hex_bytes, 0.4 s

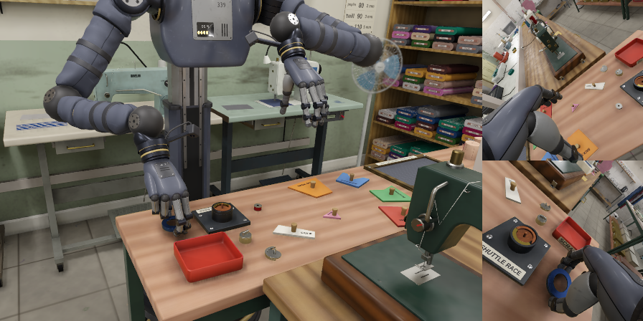R -124 419 695, 0 100 0, 54 0 -84, 49, tips 15 12 124, 24 77 125, 6 76 125, -10 43 55, -22 42 50. L 141 221 875, 0 100 0, -44 0 90, 96, tips 15 12 123, 21 -106 124, 4 -106 125, -13 -107 122, -28 -104 102. Camera 434, 1 36 93, 100 -4 0

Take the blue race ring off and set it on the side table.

8007FF7C080080080161D7FF7D580080285D7FF80085F8018027E38347F97EC831801800800800800801000800800800800800800800800800800800800800800800
